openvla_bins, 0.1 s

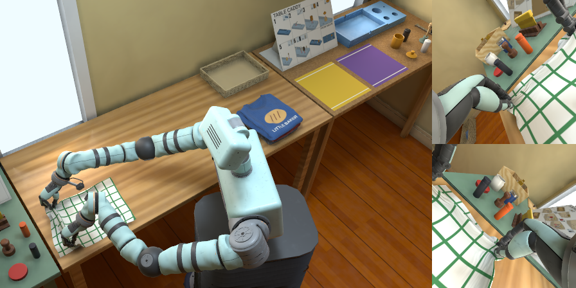R -610 231 1717, -12 71 69, -81 33 -48, 0, tips 12 31 105, 17 43 105, 3 41 106. L -504 343 1622, -12 71 70, 83 -31 46, 0, tips 14 -36 105, 17 -47 105, 4 -42 107. Base. Camera 1491, 6 -68 -73

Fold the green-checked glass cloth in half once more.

127 131 130 129 129 127 1 128 128 128 128 128 128 128 128 128 127 130 130 129 129 127 0 128 128 128 128 128 128 128 128 128 128 128 128
